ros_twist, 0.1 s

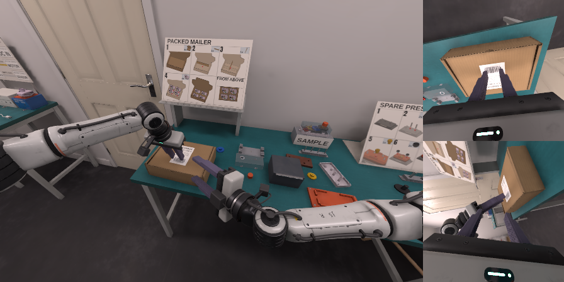R 473 51 182, 74 65 -20, -33 9 -94, 64. L 608 150 107, 33 -9 -94, 26 96 0, 32. Base. Head 0 39. Camera 156 1 563, 77 1 -64, 1 -100 0

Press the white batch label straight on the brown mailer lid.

right_twist: {linear: {x: 0.000, y: 0.000, z: 0.000}, angular: {x: 0.00, y: 0.00, z: 0.00}}
right_gripper: {position: 0.064}
left_twist: {linear: {x: -0.027, y: 0.104, z: 0.174}, angular: {x: 0.00, y: -0.03, z: 0.00}}
left_gripper: {position: 0.049}
cmd_vel: {linear: {x: 0.000, y: 0.000}, angular: {z: 0.00}}
head: {pan: 0.00, tilt: 0.00}
